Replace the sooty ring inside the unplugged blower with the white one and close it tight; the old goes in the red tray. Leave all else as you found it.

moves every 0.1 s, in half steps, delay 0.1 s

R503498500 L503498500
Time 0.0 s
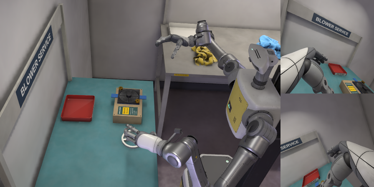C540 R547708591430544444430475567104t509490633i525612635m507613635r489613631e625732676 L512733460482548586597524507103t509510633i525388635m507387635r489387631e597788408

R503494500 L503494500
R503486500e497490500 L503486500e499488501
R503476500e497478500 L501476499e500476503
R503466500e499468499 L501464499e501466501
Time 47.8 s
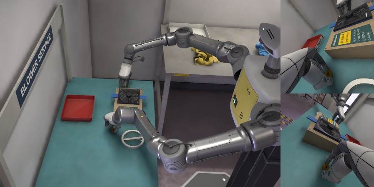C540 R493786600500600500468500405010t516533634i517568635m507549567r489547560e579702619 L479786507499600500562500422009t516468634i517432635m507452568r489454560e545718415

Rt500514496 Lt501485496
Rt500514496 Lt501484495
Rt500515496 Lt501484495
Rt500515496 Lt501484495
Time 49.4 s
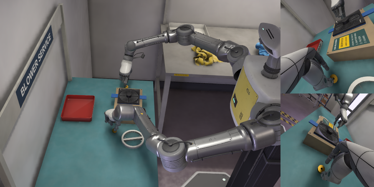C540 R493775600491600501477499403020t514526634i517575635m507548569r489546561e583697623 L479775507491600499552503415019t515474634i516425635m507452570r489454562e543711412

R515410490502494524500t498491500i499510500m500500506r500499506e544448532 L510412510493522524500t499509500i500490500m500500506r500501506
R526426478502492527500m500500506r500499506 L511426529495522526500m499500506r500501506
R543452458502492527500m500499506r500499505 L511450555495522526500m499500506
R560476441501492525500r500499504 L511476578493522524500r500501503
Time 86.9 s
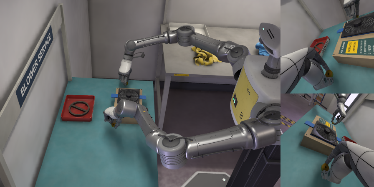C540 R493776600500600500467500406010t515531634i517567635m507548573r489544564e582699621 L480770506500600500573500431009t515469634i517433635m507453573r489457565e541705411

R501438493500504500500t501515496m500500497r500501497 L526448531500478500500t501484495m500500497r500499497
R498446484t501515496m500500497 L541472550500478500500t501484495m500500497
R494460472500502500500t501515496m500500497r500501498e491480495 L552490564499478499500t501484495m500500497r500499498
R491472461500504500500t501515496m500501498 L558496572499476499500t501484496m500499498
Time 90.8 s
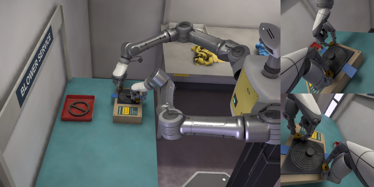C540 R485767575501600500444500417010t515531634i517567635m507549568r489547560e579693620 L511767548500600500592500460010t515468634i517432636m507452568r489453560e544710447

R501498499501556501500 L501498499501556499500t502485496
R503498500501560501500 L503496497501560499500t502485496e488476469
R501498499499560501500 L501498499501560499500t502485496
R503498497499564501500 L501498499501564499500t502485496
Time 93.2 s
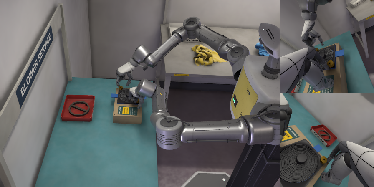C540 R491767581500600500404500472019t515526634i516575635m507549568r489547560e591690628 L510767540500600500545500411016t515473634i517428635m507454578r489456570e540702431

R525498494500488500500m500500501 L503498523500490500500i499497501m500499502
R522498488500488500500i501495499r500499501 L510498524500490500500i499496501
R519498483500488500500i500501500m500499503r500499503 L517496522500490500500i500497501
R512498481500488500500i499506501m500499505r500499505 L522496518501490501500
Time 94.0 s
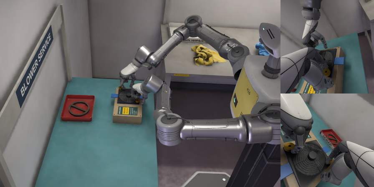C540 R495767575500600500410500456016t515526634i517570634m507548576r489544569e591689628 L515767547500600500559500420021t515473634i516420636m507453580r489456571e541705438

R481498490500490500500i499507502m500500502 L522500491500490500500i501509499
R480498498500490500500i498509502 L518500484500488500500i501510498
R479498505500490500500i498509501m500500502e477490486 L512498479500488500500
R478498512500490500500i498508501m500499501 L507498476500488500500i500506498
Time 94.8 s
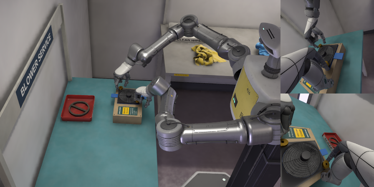C540 R487767578500600500419500441021t515526634i515581636m507547578r489543570e584686624 L518767540500600500572500431016t515473634i517430634m507453580r489456571e541708433

R505496518500488500500i500495499 L481498493499488501500i499494501
R510498518500488500500i501494499 L482500502499490501500i499494501
R514498517500490500500i501492499 L483500509500488500500i499493501
R519500512501490499500i501490499 L488498516500488500500i499491502
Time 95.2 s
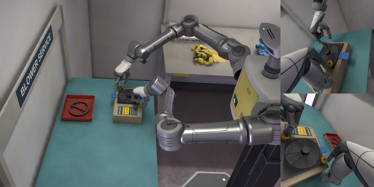C540 R488767582500600500425500434022t515526634i515582636m507547578r489543570e585686625 L513767540500600500578500438016t515473634i517429635m507453580r489456571e542709435

R524498504500488500500i502489499 L493498521500490500500i499492501
R527498495500488500500 L502498521500490500500i499495500
R527496487500488500500 L508496521501490501500i500498500
R522496480500488500500i501497499m500501501 L512496517501488501500i500501500
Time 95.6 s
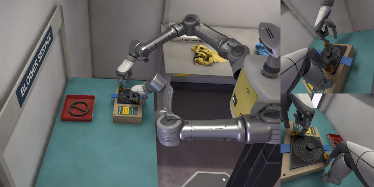C540 R492767583500600500430500428016t515526634i517571635m507546578r489543570e588686627 L512767545500600500583500444021t515473634i515419636m507453580r489456571e543709441

R514496477501488499500i501500500 L513498515500488500500i501503500
R505500477501488499500i500503500 L516498515500490500500i501505500
R498500479500488500500i499504501m500500501r500500501 L520498511500490500500i501506499
R493498482500488500500i499504501 L524500507500490500500i501508499e503500520
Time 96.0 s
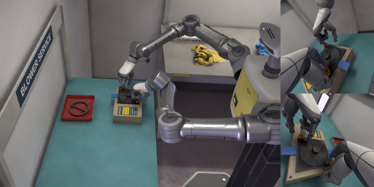C540 R494767579500600500437500422016t515526634i517570634m507547579r489543570e586687626 L515767549500600500588500452021t515473634i516419636m507453580r489456571e544711446

R487496482500488500500i498506501e473508482 L525498499499488501500i501509499
R480496486500490500500i498508501 L524498492499488501500i501510499
R476496491500490500500i498509501 L520500485500490500500i500510498
R473496499501490501500i497511502 L515500478500490500500i500508498
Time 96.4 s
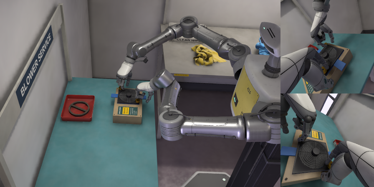C540 R491767576501600500444500417016t515526634i518571635m507547580r489543571e582689622 L520767548500600500591500459017t515473634i517427635m507453580r489456571e545711447

R473496508501490501500i497509501 L508500477500488500500i499504499
R479498513500490500500 L501500479500488500500i499498501
R488498513500490500500i500499500 L498498482500488500500i499495501
R493496516501490501500i501496500 L491498483500488500500
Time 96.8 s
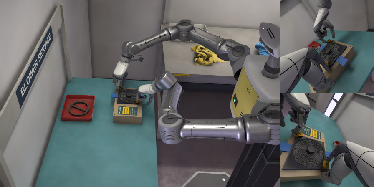C540 R485767578501600500451500413021t515526634i515580636m507547580r489543571e577692619 L520767544500600501594500467015t515473634i517430635m507453580r489456571e544712445

R496496516501488501500i501494499 L487498485499488499500i499494501
R500496517500488500500i501492499 L481500490499488499500i499493501
R503498520500490500500i501491499 L479500499500490500500i499493501
R506500514i502490499 Li500493501
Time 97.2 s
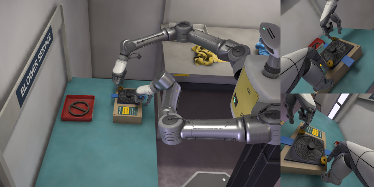C540 R484767582500600500459500409021t515526634i515580636m507547580r489543571e576693618 L516767542500600500597500476017t515473634i516428635m507453580r489456571e545713446

Ri502490499 Li500493501
Ri502490498
Ri502492499
L503498500500500500500
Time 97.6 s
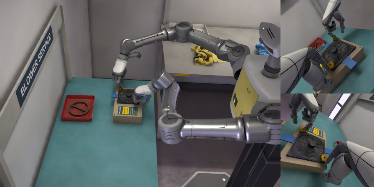C540 R485767583500600500459500409017t515526634i516572635m507547580r489543571e576693618 L516767542500600500597500476019t515473634i516423636m507453580r489456571e545713446

Ri501497500 Li500499500
Li500499500
Ri501500500 Li500501500
Ri501501500
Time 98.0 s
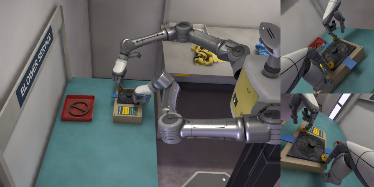C540 R485767583500600500459500409016t515526634i517570635m507547580r489543571e576693618 L516767542500600500597500477019t515473634i516423636m507453580r489456571e545713446

R510498498i501502500 L500496503
R517498505i500502500 L493496510i501501500
R523498505i500502500 L490498516
R528500499i500502500 L495498520i501501500
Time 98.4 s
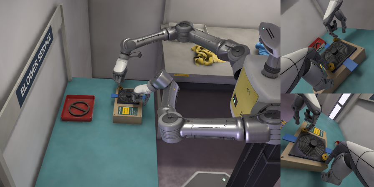C540 R487767585500600500459500409017t515526634i516571635m507547580r489543571e578693620 L514767544500600500597500477019t515473634i516424636m507453580r489456571e545712448

R530500492i501503501 L502496521
R527498484i500505501 L506496523
R519498477 L512498520i501505499
R512500473i499506501e493496496 L517498517501500501500i501506499
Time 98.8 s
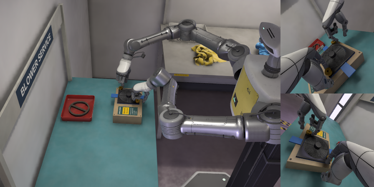C540 R492767583500600500459500409016t515526634i517570634m507547580r489543571e582692622 L514767549500600500597500477020t515473634i516420636m507453580r489456571e546712453

R505500472i499507501 L521498512i501508499e503498517
R495498473i499509502 L524498507i501509499
R488496475i499510502 L524498498i501510499
R483496481500500500500i498511502 L525498491i501509498
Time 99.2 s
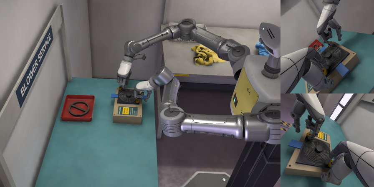C540 R491767578500600500460500408017t515526634i518571635m507547580r489543571e580691621 L518767551500600500597500477019t515473634i517424636m507453580r489456571e547712454

R479496488i497510501 L522500483i500507498
R476498496 L517500477i499500500
R480498503i499499499 L508498477i499496501
R485498507i501495499 L504498476i499495501
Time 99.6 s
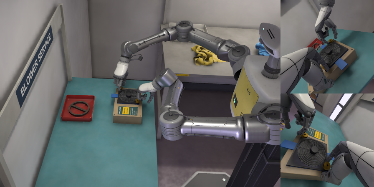C540 R486767577501600500460500408021t515526634i515581636m507547580r489543571e576693618 L521767547500600501597500477016t515473634i517430635m507453580r489456571e546714450

R490496513i501494499 L495498476i499494501
R493496516 L487498479i499494501
R499498518i500494500 L481500485
R505500521 L477500492i499493501
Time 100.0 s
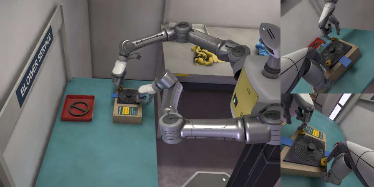C540 R484767580500600500460500408021t515526634i516580636m507547580r489543571e575694617 L519767543500600500597500477016t515473634i517430635m507453580r489456571e545714446

R512500522i501492499 L477500500i499492501
R520500519i502490499 L479500510i499491501
R526500511 L486500517i499492501e502490521
R531498502 L495496520
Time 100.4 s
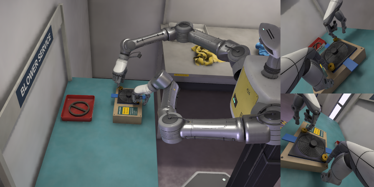C540 R486767585500600500459500409018t515526634i515575636m507547580r489543571e578693619 L514767544500600500597500477020t515473634i515421636m507453580r489456571e545712448

R534498491 L500496517i500499500
R528494482i500500499 L506496517i500502500
R517496477i500503500 L509498517i501505500
R509498476i499504500 L513498515i501507500
